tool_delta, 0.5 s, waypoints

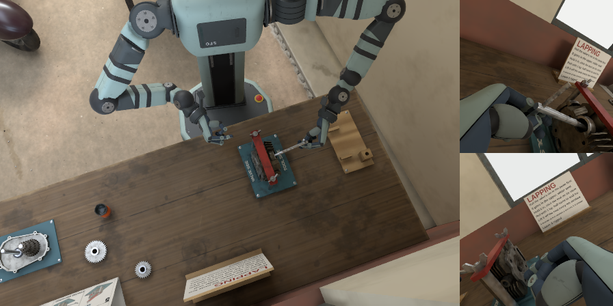R -27 1234 457, 97 17 -16, -16 1 -99, 0, tips 17 37 67, 15 40 104, 5 37 62, -8 34 55. L 204 1225 421, -90 30 -30, -37 -21 90, 0, tips 12 -49 98, 19 -37 103, 4 -30 98, -9 -36 47. Base. Camera 1335, -2 95 31, 100 2 0

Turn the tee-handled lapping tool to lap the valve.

R500501501t500500500i500499500m500500500r500500500 L506488494502500575500t505478484i494516490m499507495 B500500500
